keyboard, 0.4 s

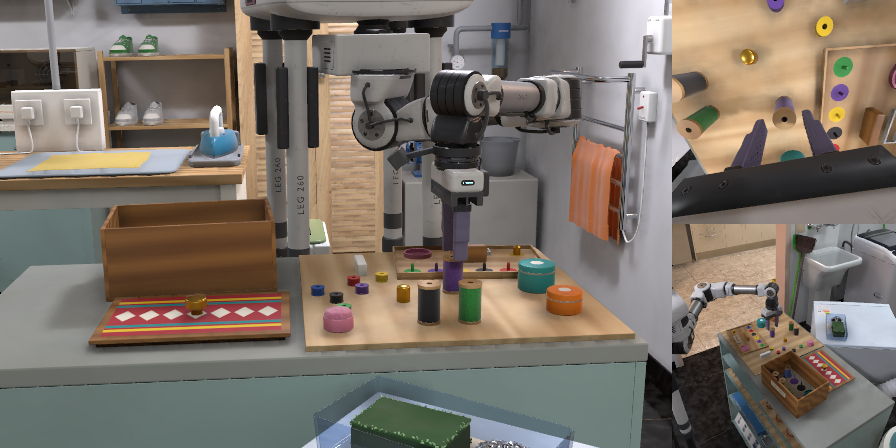R 169 314 1173, -1 100 0, -14 0 99, 47. Base. Camera 390, 0 23 97, 100 2 0

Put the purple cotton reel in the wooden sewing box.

> f16 w1
